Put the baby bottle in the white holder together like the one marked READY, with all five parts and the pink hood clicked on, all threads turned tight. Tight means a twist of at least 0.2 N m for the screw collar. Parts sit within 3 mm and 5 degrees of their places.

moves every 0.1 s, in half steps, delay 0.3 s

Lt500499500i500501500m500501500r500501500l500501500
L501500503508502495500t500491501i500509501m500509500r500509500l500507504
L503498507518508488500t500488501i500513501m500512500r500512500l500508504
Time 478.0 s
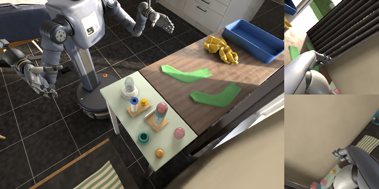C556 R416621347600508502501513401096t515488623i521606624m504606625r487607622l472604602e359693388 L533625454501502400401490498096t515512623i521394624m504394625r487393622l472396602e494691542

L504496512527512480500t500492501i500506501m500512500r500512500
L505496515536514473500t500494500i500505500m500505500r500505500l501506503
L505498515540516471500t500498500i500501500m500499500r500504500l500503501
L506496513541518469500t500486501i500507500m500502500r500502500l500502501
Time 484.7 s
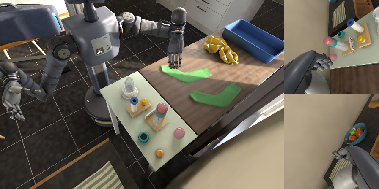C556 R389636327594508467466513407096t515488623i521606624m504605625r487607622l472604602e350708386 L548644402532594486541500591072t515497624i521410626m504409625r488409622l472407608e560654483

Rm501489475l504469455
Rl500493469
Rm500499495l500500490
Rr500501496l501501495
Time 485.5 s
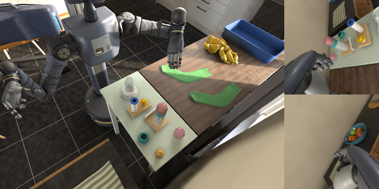C556 R389636327594508467466513407072t515488623i515605624m506544575r490540569l479538562e350708386 L548644402532594486541500591072t515497624i521410626m504409625r488409622l472407608e560654483

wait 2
R525504507496488507500t500505502i500490502
R550508513490476516500t500512502i500483502
R570512517487468524500t500511501i500484501
R580514519486464528500t500512500i500489500
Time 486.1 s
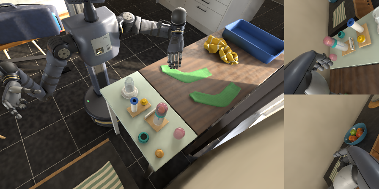C556 R389636327594508467466513407072t515488623i515605624m506543574r490540566l479539559e350708386 L548644402532594486541500591072t515497624i521410626m504409625r488409622l472407608e560654483

R586514520482460529500t500509500i500496500
R587514522480458528500t500511500i500496500
R585514522478460528500t500504500i500494500
R583512522474460527500t501520498i502476497m500500498r500500498l500500498
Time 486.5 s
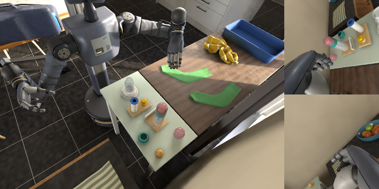C556 R406639332596525491491498400047t515503625i515586626m506543574r490540566l479539559e349706384 L548644402532594486541500591072t515497624i521410626m504409625r488409622l472407608e560654483

R581512521472460527500t500502500i500499500m501500500r500500499l500499500
R577512520470460524500m500500501r500500501l500500501
R576510518469460522500t499493500r500500501
R576510520469460522500
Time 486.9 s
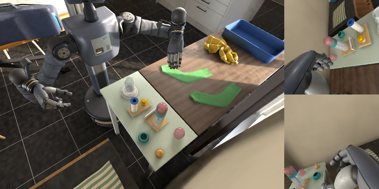C556 R425643338588546513524482405024t516518624i516570625m506543573r490540565l479539558e347699377 L548644402532594486541500591072t515497624i521410626m504409625r488409622l472407608e560654483

R574510520467462522500e509446447
R574510520465462519500e522446445
R573510522465462519500e534450446
R569508521463464519500e552460446
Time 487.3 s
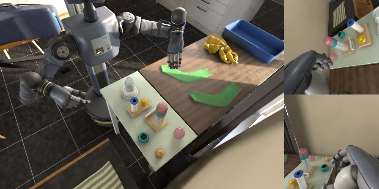C556 R441647343571565525556468423036t515512624i515581626m506543575r490540566l479539560e345688367 L548644402532594486540500591072t515497624i521410626m504409625r488409622l472407608e560654483

R569508521464464517500e568476449
R569510523464464517500e586480453
R569510523461464518500
R567510522462464516500
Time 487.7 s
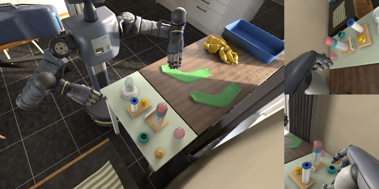C556 R455649347555580524577462449036t515512624i515581626m506543575r490540566l479539560e353678355 L548644402532594486540500591072t515497624i521410626m504409625r488409622l472407608e560654483

R565510522462464516500
R563510521462464516500
R563510523462466516500
R561510523462466516500
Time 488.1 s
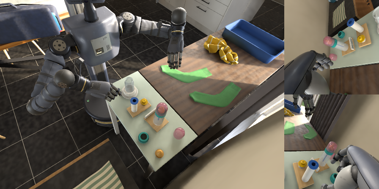C556 R471653352536593511593465488036t515512624i515581626m506543575r490540566l479539560e372674346 L548644402532594486540500591072t515497624i521410626m504409625r488409622l472407608e560654483

R557510522464468515500
R549510521469472512500
R541508517473476511500
R536508514478478510500
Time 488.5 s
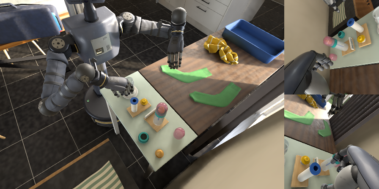C556 R484655356523597490595480523036t515512624i515581626m506543575r490540566l479539560e391667342 L548644402532594486540500591072t515497624i521410626m504409625r488409622l472407608e560654483

R530506511482484508500
R523506509485488505500
R511502506491492502500
hold
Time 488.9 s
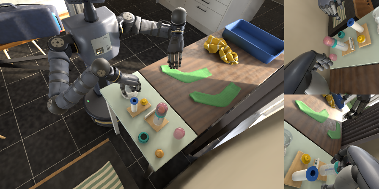C556 R492657359518595476591493541036t515512624i515581626m506543575r490540566l479539560e404662341 L548644402532594486541500591072t515497624i521410626m504409625r488409622l472407608e560654483

hold
L500500500
R500504500
R498524498
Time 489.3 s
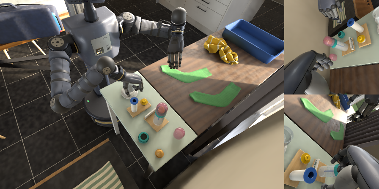C556 R495658360517594471588499547036t515512624i515581626m506543575r490540566l479539560e408660342 L548644402532594486541500591072t515497624i521410626m504409625r488409622l472407608e560654483

R495546497
R495554497
R495550497
R496544497
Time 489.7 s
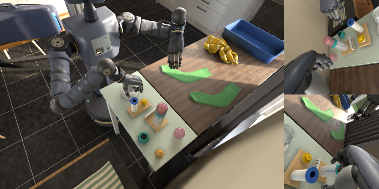C556 R495662359517594471589499546036t515512624i515581626m506543575r490540566l479539560e407662342 L548644402531594486541500591072t515497624i521410626m504409625r488409622l472407608e560654483

R498538500
R500530500
R500522500
R500512500
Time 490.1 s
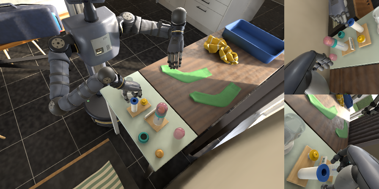C556 R494671359517594471589498546036t515512624i515581626m506543575r490540566l479539560e402669343 L548644402531594486541500591072t515497624i521410626m504409625r488409622l472407608e560654483

hold
hold
hold
R498498500t500506500i500495500
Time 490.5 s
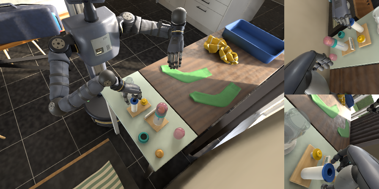C556 R494676359517594471589498546036t515512624i515581626m506543575r490540566l479539560e401672344 L548644402531594486541500591072t515497624i521410626m504409625r488409622l472407608e560654483

hold
Ri500495500
Rt500504500i500495500
Rt500503500i500494500
Rt500499500i500498500
Rt500504499i500495499m500500499r500500499l500500499
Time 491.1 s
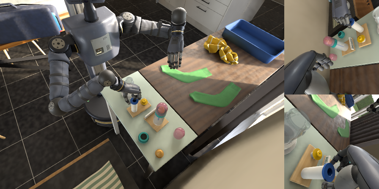C556 R494676359517594471589498546028t515517624i515577626m506543575r490540566l479539560e400672344 L548644402532594486541500591072t515497624i521410626m504409625r488409622l472407608e560654483

Rt501509499i501491498m500500497r500500497l500500497
Rt501513498i501487497l501500497
Rm500500497r500500497
Rt501514498i501487498m500500497r500500497l501501498
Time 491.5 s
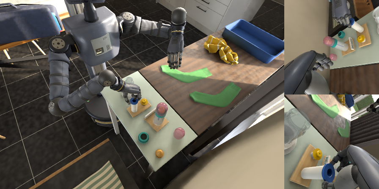C556 R494676359517594471589498546026t515518624i515574626m506543574r490540566l479539560e401672344 L548644402531594486541500591072t515497624i521410626m504409625r488409622l472407608e560654483

Rm500500497r500500497l500500498
R500498500m500500497r500500497l500500498
R500478500m500500497r500500497l500500498
R500454500
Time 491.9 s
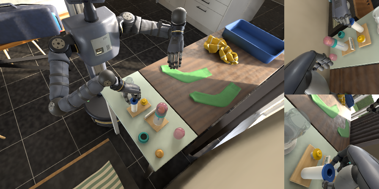C556 R494676359517594471589498546024t515519624i515572625m506544570r490540562l479540556e401672344 L548644402531594486541500591072t515497624i521410626m504409625r488409622l472407608e560654483

R500434500m500500497r500501498l500501498
R500418502
R500404502
R496400507m500501498r499501499l500501499
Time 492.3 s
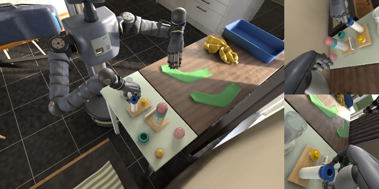C556 R494671359517594471589498546024t515520624i515573625m506544567r491540559l479540554e402669343 L548644402532594486541500591072t515497624i521410626m504409625r488409622l472407608e560654483

R490414537502500500500
R484436568
R479456588t500513497r500501499l500500499
R476468595502502500500
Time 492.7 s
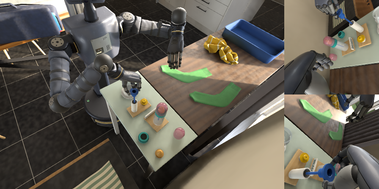C556 R494651359517594471589498546024t515520624i515573625m506544564r490541558l478541552e409657341 L548644402532594486541500591072t515497624i521410626m504409625r488409622l472407608e560654483

R477474591
R480478584502500502500e527456510
R484498568e509460504
R487518550e498480500
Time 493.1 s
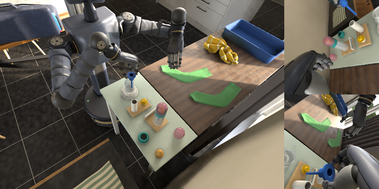C556 R489640377517594472589498546024t515520624i515573625m506545563r490542556l478542551e415648342 L548644402532594486541500591072t515497624i521410626m504409625r488409622l472407608e560654483

R492530527e498506500
R498534508
R500522500
R500506498
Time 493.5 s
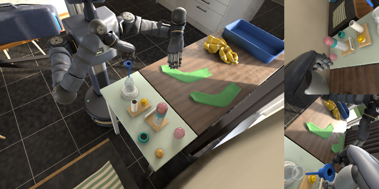C556 R486640393516595472589499546024t514520624i515573625m506545563r490542556l478541551e418641343 L548644403531594486541500591072t515497624i521410626m504409625r488409622l472407608e560654483

R500500500
hold
R500504500
R500524500
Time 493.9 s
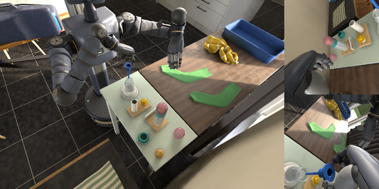C556 R485644394516595472589499546024t514520624i515573625m506545563r490542556l478541551e418644343 L548644402531594486541500591072t515497624i521410626m504409625r488409622l472407608e560654483

R500548500
R498564500
R498572500
R500568500
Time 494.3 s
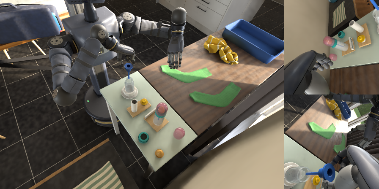C556 R486647394516595472589499546024t514520624i515573625m506545563r490542556l478541551e417645343 L548644402531594486541500591072t515497624i521410626m504409625r488409622l472407608e560654483

R500560502
R500550500
R500538500
R500526500
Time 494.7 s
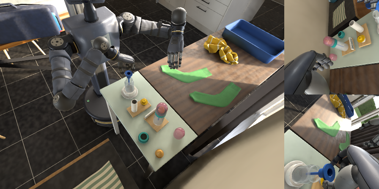C556 R485660394516595472589499546024t514520624i515573625m506545563r490542556l478541551e413656342 L548644402531594486541500591072t515497624i521410626m504409625r488409622l472407608e560654483

R500518500
R500512500
R498510500
hold
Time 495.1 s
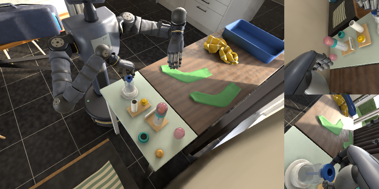C556 R485670394516595472589499546024t514520624i515573625m506545563r490542556l478541551e410662343 L548644402531594486541500591072t515497624i521410626m504409625r488409622l472407608e560654483

hold
R500502500500500500500
hold
Rt502509499i502490498r500501500
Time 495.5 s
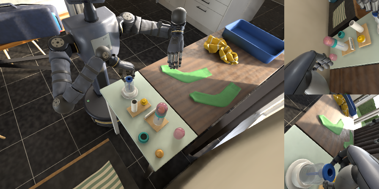C556 R485672394516595472589498546024t514520624i514573625m506545563r490542556l478541551e409663343 L548644402532594486541500591072t515497624i521410626m504409625r488409622l472407608e560654483

Rt501503500i501497500
R500500500t500499500i500501500r500499500
Rt500498500i500502500r500499500
R500498500t500497500i500503500
R500482500t500496500i500504500
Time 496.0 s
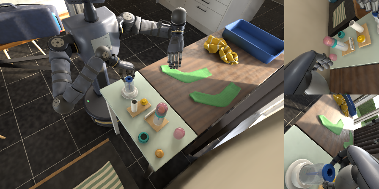C556 R485672394516595472589498546025t514519624i515574626m506545563r490543556l478541551e409663343 L548644402532594486541500591072t515497624i521410626m504409625r488409622l472407608e560654483

R503466496500502500500t501494500i500507500m500499505r500500503l500499504
R518468483502510500500t501496500i500505500m500498507r500499504l500499503
R536480465504518501500m500499507r500499507l501498506
R550504449506524501500m500500506l501500503
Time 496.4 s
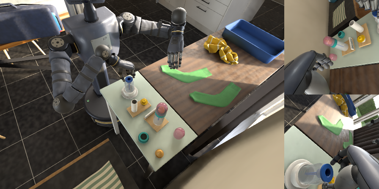C556 R485669394516595472589498546031t514515624i515578626m506545563r490542556l478541551e410662343 L548644402532594486541500591072t515497624i521410626m504409625r488409622l472407608e560654483

R557526441506530501500m500501504r500500504l500500503
R557534441506530501500l500500502
R552532448506528501500m500500501r500500502l500499503
R544528454504524501500m500500501l500500501
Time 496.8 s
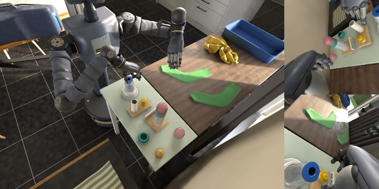C556 R492667387512596473594498534035t514512624i515582626m506543571r490540563l479540557e413659343 L548644402532594486541500591072t515497624i521410626m504409625r488409622l472407608e560654483

R537524461504520501500l501500501
R531520470504516499500
R523516476502512498500
R513508486
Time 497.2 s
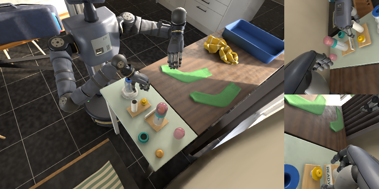C556 R505674374504597476599499512036t515512624i515582626m506543574r490540566l478539559e416662345 L548644402532594486541500591072t515497624i521410626m504409625r488409622l472407608e560654483

hold
hold
hold
hold
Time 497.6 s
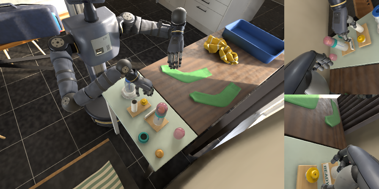C556 R509677369503598478600498505036t515512624i515582626m506544574r490541566l479539560e418664346 L548644402532594486541500591072t515497624i521410626m504409625r488409622l472407608e560654483

R498524500
R498548500
R500556498500502500500
R500552498
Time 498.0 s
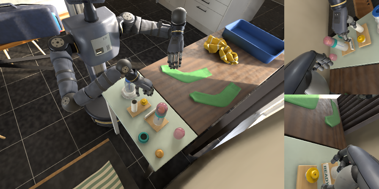C556 R509677370503597478600498505036t515512624i515582626m506544574r490541566l479539560e418664346 L548644402531594486541500591072t515497624i521410626m504409625r488409622l472407608e560654483

R500544500
R498538500
R498532502
R500522500
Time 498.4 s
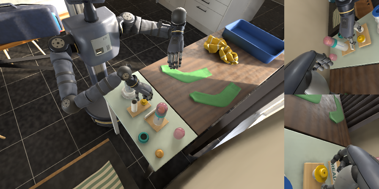C556 R509690369502597478600498504036t515512624i515582626m506544574r490541566l479539560e416670347 L548644402531594486541500591072t515497624i521410626m504409625r488409622l472407608e560654483

R500512500
R500504500
hold
hold
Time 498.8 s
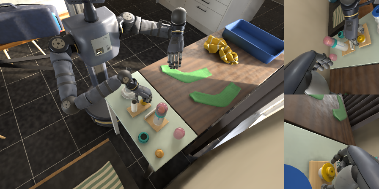C556 R509696369503597478600498504036t515512624i515582626m506544574r490541566l479539560e414674347 L548644402531594486541500591072t515497624i521410626m504409625r488409622l472407608e560654483

R500498500498500500500t500505501i500495500
R500498500498498502500
Rt500505500i500495500
R500500500500500500500t500504500i500494500
Rt500504500i500494500
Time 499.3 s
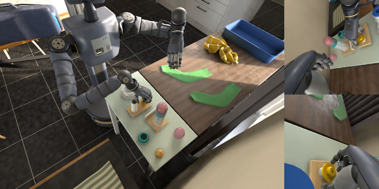C556 R509696369503597477600498504032t515514625i515579626m506544574r490541566l479539560e414674348 L548644402531594486541500591072t515497624i521410626m504409625r488409622l472407608e560654483

Rt500500499i500498500
Rt501505499i501494499m500500499r500500499l500500499
Rt501510498i501489498m500500497r500500497l500500497
Rt501513498i502487497
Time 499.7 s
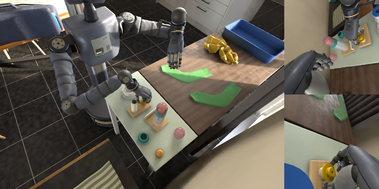C556 R509696369502597477600499505027t515517625i515575626m506544574r490541566l479539560e414674347 L548644402531594486541500591072t515497624i521410626m504409625r488409622l472407608e560654483

Rm500500497r500500497l501500497
Rt501514498i502486497m500500497r500500497
R500500502m500500497r500500497l500500498
Rm500500497r500500497l500500498
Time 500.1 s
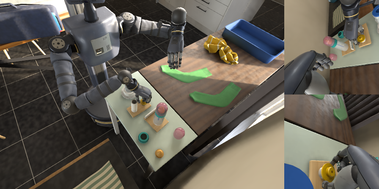C556 R509696369502597477600499504025t515518624i515574625m506544571r490540563l479539557e414674347 L548644402531594486541500591072t515497624i521410626m504409625r488409622l472407608e560654483

Rm500500497r500500497l500500498
hold
R500500502m500500497r500501498l500501498
hold
hold
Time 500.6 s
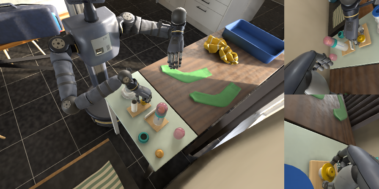C556 R509696369502597477600499504025t514519624i516574625m506544566r491540559l479540553e414674348 L548644402531594486541500591072t515497624i521410626m504409625r488409622l472407608e560654483

R500480502t502513498i501487498m500501498r499501499l500501499
R500460502
R497442504
R495430505500498500500r500501499
R487422514500496500500
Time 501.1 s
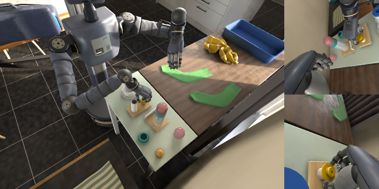C556 R509693369502597477600499505025t515519624i515574625m506544563r490542557l478541551e415673347 L548644402531594486541500591072t515497624i521410626m504409625r488409622l472407608e560654483

R477418524500492500500
R464424535500488500500
R454434545500484502500e494460489
R448448552500482502500
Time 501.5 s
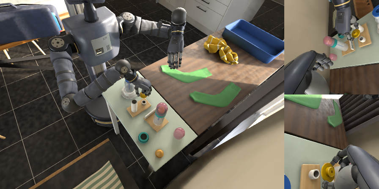C556 R507677372503597477600498507026t515519624i515574625m506545563r490542556l478541551e418666346 L548644402531594486541500591072t515497624i521410626m504409625r488409622l472407608e560654483

R445458556502480500500
R446466554502482500500
R451474549500484502500
R463496539500486502500
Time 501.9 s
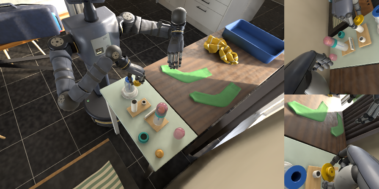C556 R496664382506597477598499519026t515519624i515574625m506545562r490542556l478541551e417657344 L548644402531594486541500591072t515497624i521410626m504409625r488409622l472407608e560654483

R474518527502490502500
R485530513
R495532503
R500520500
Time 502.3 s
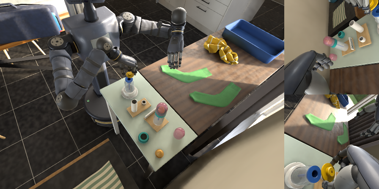C556 R488660392508597478595499530026t515519624i515574625m506545562r490542556l478541551e416655343 L548644402531594486541500591072t515497624i521410626m504409625r488409622l472407608e560654483

hold
hold
hold
hold
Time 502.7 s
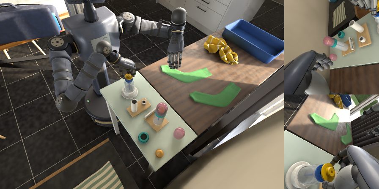C556 R486666393508597479595499532026t515519624i515574625m506545562r490542556l478541551e414659343 L548644402531594486541500591072t515497624i521410626m504409625r488409622l472407608e560654483

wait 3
R501508496500500498500
R501518494502500498500
R499518496
R500514500
R500510500
R500510500
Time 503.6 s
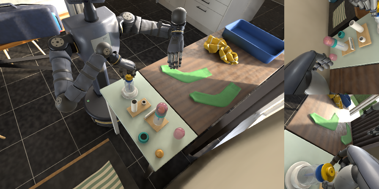C556 R486668393508597479595499532026t515519624i515574625m506545562r490542556l478541551e413661343 L548644402531594486541500591072t515497624i521410626m504409625r488409622l472407608e560654483

R500510500
R500506500
R500502500
hold
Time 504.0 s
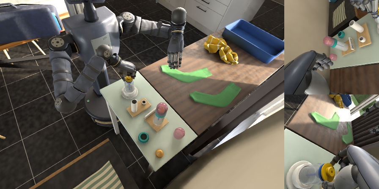C556 R486670393508598480595499532026t515519624i515574625m506545562r490542556l478541551e412663343 L548644402531594486541500591072t515497624i521410626m504409625r488409622l472407608e560654483

R500502500
hold
Rt501510498i501490498
R500500500t500503500i500497500
Rt500499500i500501500
Rt500498500i500502500
R500498500t500497500i500503500
R500484500t500496500i500504500
R500470500t500491500i500510500m500499505r500500503l500500503
R500462502m500499506r500499504l500499503
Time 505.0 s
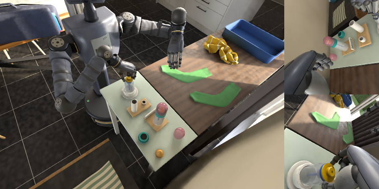C556 R486671393508598480595499532029t515516624i515576626m506545562r490542556l478541551e412663343 L548644402531594486541500591072t515497624i521410626m504409625r488409622l472407608e560654483

R500460500m500501507r500500505l501498506
R498474500m500500506r500500504
Rm500500505r500500503l500500503
Rr500500502l500500502
